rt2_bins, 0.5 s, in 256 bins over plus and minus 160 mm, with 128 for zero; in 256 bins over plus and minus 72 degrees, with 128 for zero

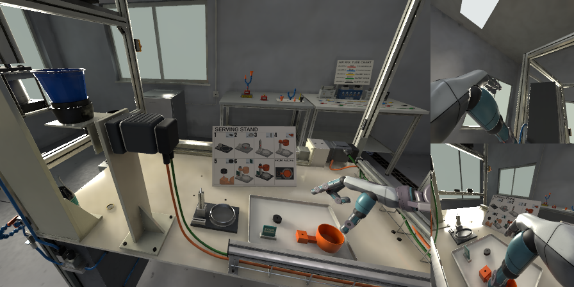R 703 -272 157, -1 54 -84, 86 44 27, 77, tips 21 -8 153, 21 124 154, 9 54 93. L 294 620 769, 93 27 -25, 0 -68 -73, 119, tips 21 14 152, 30 -130 154, 6 -130 154. Base. Head 10 27. Camera 230 16 600, 88 15 -45, 17 -98 0

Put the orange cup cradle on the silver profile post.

0 122 70 102 128 155 88 91 128 128 128 128 128 128 128 128 128 128 128 128 128 128 128 0 128 128 128 128 128 128 128 128 128 128 128 128 128 128
